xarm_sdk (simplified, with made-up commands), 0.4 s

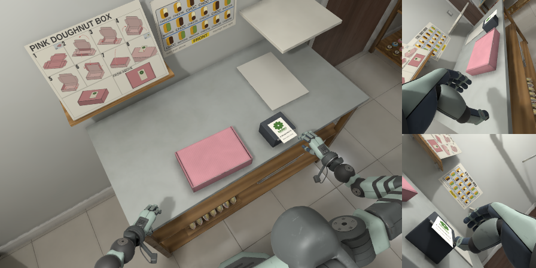R 447 -424 933, 73 7 -68, 67 5 74, 30, tips 13 18 104, 18 61 105, 4 61 105, -11 61 102. L 414 243 982, 13 -12 -98, -70 69 -17, 59, tips 13 -4 104, 18 -76 105, 3 -76 105, -10 -76 102. Base. Camera 105 139 1987, 47 -17 -86, -44 -89 -7
right.set_servo_cartesian([447.2, -424.2, 932.8, 132.5, -0.3, 94.8])
right.set_gripper_position(316)
right.move_thumb(12.6, 18.0, 104.3)
right.move_index(17.7, 60.5, 105.2)
right.move_middle(3.6, 60.6, 105.0)
right.move_ring(-10.6, 61.3, 102.2)
left.set_servo_cartesian([413.7, 243.2, 982.5, -170.0, 0.5, -134.7])
left.set_gripper_position(627)
left.move_thumb(12.8, -3.5, 104.1)
left.move_index(17.6, -75.6, 105.0)
left.move_middle(3.4, -75.6, 105.1)
left.move_ring(-10.2, -76.1, 102.3)
base.move(0.0, 0.0, 0.0)

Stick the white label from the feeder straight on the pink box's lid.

right.set_servo_cartesian([473.0, -422.8, 883.4, 118.9, 0.0, 95.0])
right.set_gripper_position(314)
right.move_thumb(12.8, 18.4, 104.3)
right.move_index(18.0, 60.8, 105.6)
right.move_ring(-10.7, 61.1, 102.2)
left.set_servo_cartesian([414.3, 242.7, 982.3, -170.1, 0.4, -134.7])
left.set_gripper_position(631)
left.move_thumb(12.9, -4.0, 104.1)
left.move_index(17.5, -75.8, 105.0)
left.move_middle(3.4, -75.8, 105.1)
left.move_ring(-10.2, -76.3, 102.3)
base.move(0.1, -0.1, 0.0)
